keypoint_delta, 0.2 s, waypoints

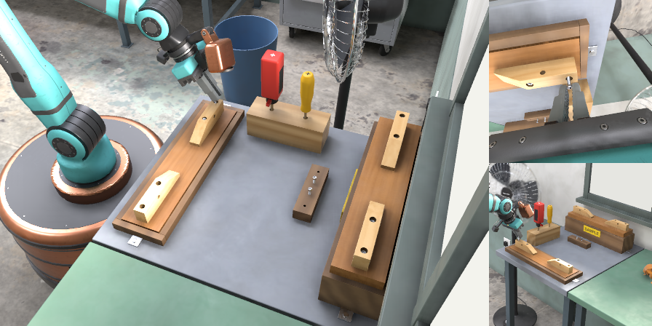R -97 713 897, 49 86 -16, 30 0 95, 8. Camera 800, -3 73 68, 100 3 0

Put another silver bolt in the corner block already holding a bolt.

R501505500502499508497499493
